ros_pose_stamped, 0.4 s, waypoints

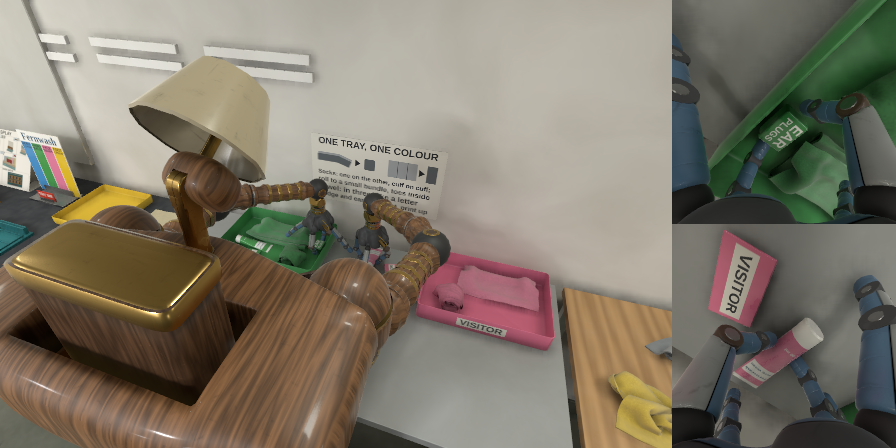R 842 -96 822, 2 0 -100, 1 100 0, 32, tips 0 -27 178, 119 0 176, 0 26 178, -121 0 176. L 850 140 828, -1 1 -100, -100 0 1, 66, tips 0 42 179, 144 0 160, 0 -43 179, -145 0 158. Base. Camera -347 -383 1908, 75 28 -60, 34 -94 -1
right_pose: {position: {x: 0.8424, y: -0.0960, z: 0.8217}, orientation: {x: 0.004, y: 1.000, z: -0.001, w: 0.012}}
right_gripper: {position: 0.0324}
right_thumb: {thumb_x: 0.0000, thumb_y: -0.0265, thumb_z: 0.1779}
right_index: {index_x: 0.1192, index_y: -0.0002, index_z: 0.1760}
right_middle: {middle_x: -0.0002, middle_y: 0.0255, middle_z: 0.1779}
right_ring: {ring_x: -0.1205, ring_y: 0.0000, ring_z: 0.1756}
left_pose: {position: {x: 0.8497, y: 0.1400, z: 0.8278}, orientation: {x: -0.706, y: 0.709, z: 0.007, w: 0.002}}
left_gripper: {position: 0.0659}
left_thumb: {thumb_x: 0.0000, thumb_y: 0.0424, thumb_z: 0.1793}
left_index: {index_x: 0.1438, index_y: 0.0000, index_z: 0.1596}
left_middle: {middle_x: 0.0004, middle_y: -0.0431, middle_z: 0.1790}
left_ring: {ring_x: -0.1452, ring_y: -0.0004, ring_z: 0.1580}
base: {forward: 0.0000, left: 0.0000, turn_left: 0.000}

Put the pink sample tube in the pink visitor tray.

right_pose: {position: {x: 0.8421, y: -0.0965, z: 0.8414}, orientation: {x: 0.004, y: 1.000, z: -0.001, w: 0.012}}
right_gripper: {position: 0.0177}
right_thumb: {thumb_x: 0.0000, thumb_y: -0.0170, thumb_z: 0.1733}
right_index: {index_x: 0.1189, index_y: -0.0002, index_z: 0.1761}
right_middle: {middle_x: -0.0002, middle_y: 0.0132, middle_z: 0.1717}
right_ring: {ring_x: -0.1204, ring_y: 0.0000, ring_z: 0.1757}
left_pose: {position: {x: 0.8512, y: 0.1401, z: 0.8472}, orientation: {x: -0.709, y: 0.706, z: 0.008, w: 0.006}}
left_gripper: {position: 0.0572}
left_thumb: {thumb_x: 0.0000, thumb_y: 0.0378, thumb_z: 0.1783}
left_index: {index_x: 0.1453, index_y: 0.0000, index_z: 0.1581}
left_middle: {middle_x: 0.0003, middle_y: -0.0394, middle_z: 0.1780}
left_ring: {ring_x: -0.1452, ring_y: -0.0004, ring_z: 0.1585}
base: {forward: 0.0000, left: 0.0002, turn_left: 0.000}
